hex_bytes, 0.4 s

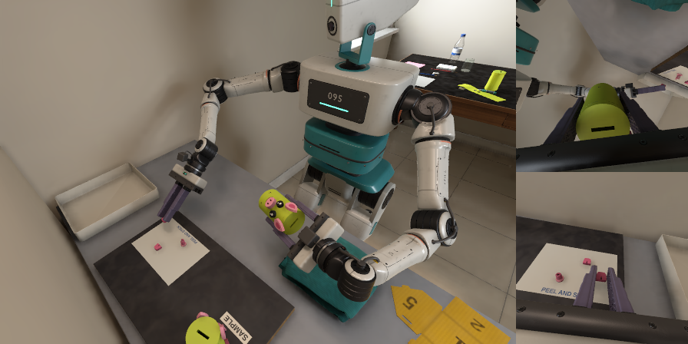R -337 635 585, -53 57 -63, -76 0 65, 21. L 35 524 487, -51 14 85, -68 55 -49, 69. Base. Camera 715, -3 62 78, 100 5 0

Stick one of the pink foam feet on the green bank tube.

AA448D4D8AB285B66CDE68008008008008008007E0800800800
